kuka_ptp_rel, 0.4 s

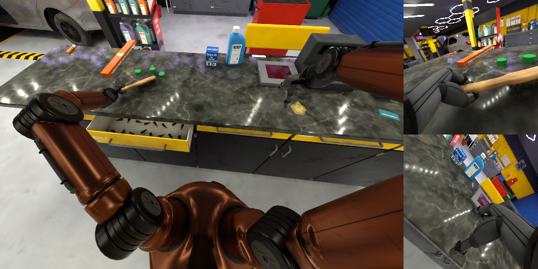R joints -36 8 -43 107 -15 28 -2, 494 -262 197, 0 0 -100, 100 0 0, 81, tips 13 -10 103, 18 89 104, 3 90 105, -11 90 102. L joints 45 47 14 75 -11 -11 24, 635 539 28, 63 -20 -75, -54 -81 -22, 0, tips 13 -34 102, 17 -46 104, 3 -45 104, -10 -42 102. Torso joints 223. Camera 49 8 563, 53 6 -84, 12 -99 0

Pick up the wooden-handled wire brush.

R: PTP_REL {A1 -0.04, A2 -0.05, A3 -0.03, A4 0.03, A5 -0.08, A6 0.00, A7 0.07}
L: PTP_REL {A1 -5.04, A2 0.69, A3 -6.32, A4 -0.89, A5 6.03, A6 -2.67, A7 -0.76}
L: GRIP(0.6)
L: SET_thumb({thumb_x -0.3, thumb_y 4.1, thumb_z 1.7})
L: SET_index({index_x 0.8, index_y -3.0, index_z 1.3})
